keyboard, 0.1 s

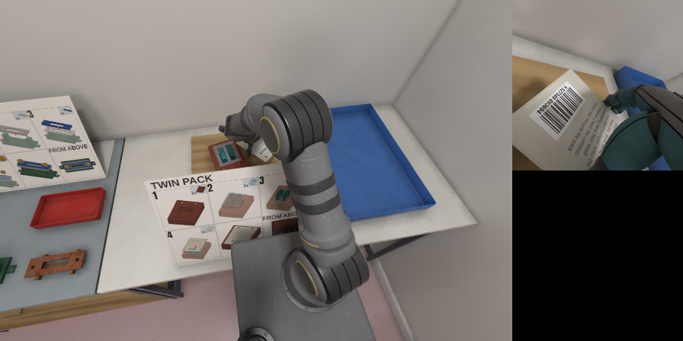R 10 642 524, 3 100 0, 64 -2 77, 81, tips 13 -14 101, 18 95 101, 4 93 103. Base. Head -10 57. Camera 732, 0 84 54, 100 0 0

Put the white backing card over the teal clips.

> a21 s2 i2 e5 j2 x1
